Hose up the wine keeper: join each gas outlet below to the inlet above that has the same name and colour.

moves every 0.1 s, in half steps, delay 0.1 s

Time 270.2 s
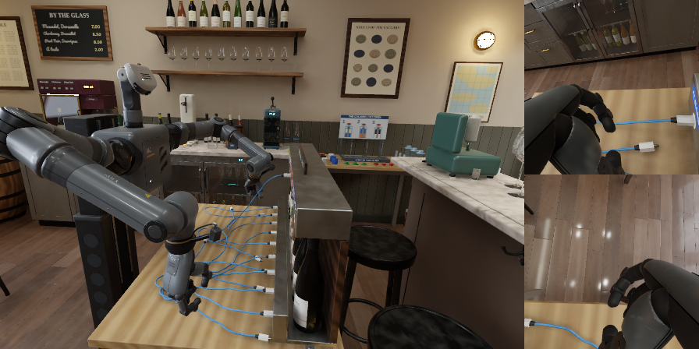C517 R463616386538580546454560435011t517527607i526566609m506543575r487541567e377524387 L494641588524597500549488414011t517473608i526434609m506456575r487460567e441549617

L506576516507498499500
L505556512
L503530506
hold
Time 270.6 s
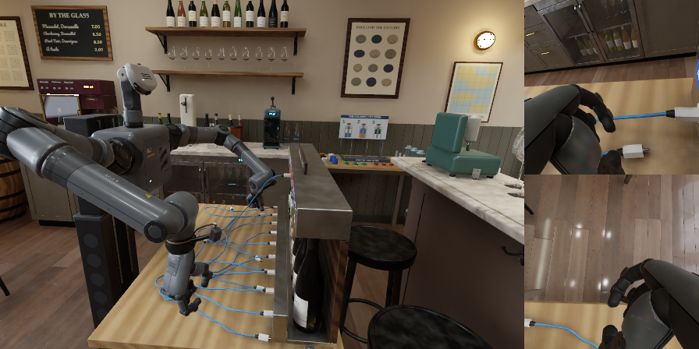C517 R463616386538580546454560435011t517527607i526566609m506543575r487541567e377524387 L495654591524597504550491414011t517473608i526434609m506456575r487460567e444556614

hold
hold
L499510501
L497524503500502500500
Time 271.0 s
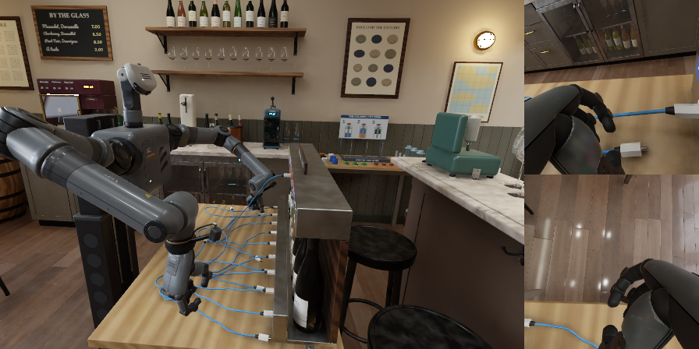C517 R463616386538580546454560435011t517527607i526566609m506543575r487541567e377524387 L495656591524597503550491414011t517473608i526434609m506456575r487460567e444557614

L497532503
L499530501500502500500t500498500i500503500
L497524500t500496500i500505500
L497518503i500505500
